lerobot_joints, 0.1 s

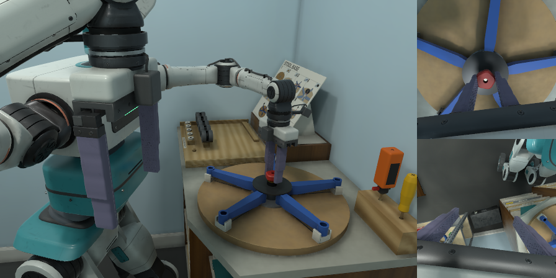R joints 148 70 -106 116 -54 116 -129, 300 -330 1123, 0 0 -100, 0 100 0, 128. L joints 89 39 -88 93 89 -91 -89, 495 185 882, 0 0 -100, 59 -81 0, 39. Torso joints 316. Base. Camera 481 -667 1350, -20 90 -39, 98 22 0
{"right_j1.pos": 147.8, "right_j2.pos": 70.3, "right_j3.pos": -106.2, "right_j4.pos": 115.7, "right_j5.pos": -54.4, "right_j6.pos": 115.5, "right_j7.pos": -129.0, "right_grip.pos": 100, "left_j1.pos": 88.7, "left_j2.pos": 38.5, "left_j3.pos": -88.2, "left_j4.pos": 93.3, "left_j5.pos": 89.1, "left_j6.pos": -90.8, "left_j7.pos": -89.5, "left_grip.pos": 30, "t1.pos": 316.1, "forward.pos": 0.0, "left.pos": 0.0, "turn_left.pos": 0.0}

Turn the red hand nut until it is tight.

{"right_j1.pos": 147.8, "right_j2.pos": 70.3, "right_j3.pos": -106.2, "right_j4.pos": 115.7, "right_j5.pos": -54.4, "right_j6.pos": 115.6, "right_j7.pos": -129.0, "right_grip.pos": 100, "left_j1.pos": 89.0, "left_j2.pos": 38.6, "left_j3.pos": -88.6, "left_j4.pos": 93.9, "left_j5.pos": 89.0, "left_j6.pos": -90.6, "left_j7.pos": -117.4, "left_grip.pos": 23, "t1.pos": 315.9, "forward.pos": -0.1, "left.pos": -0.1, "turn_left.pos": 0.0}
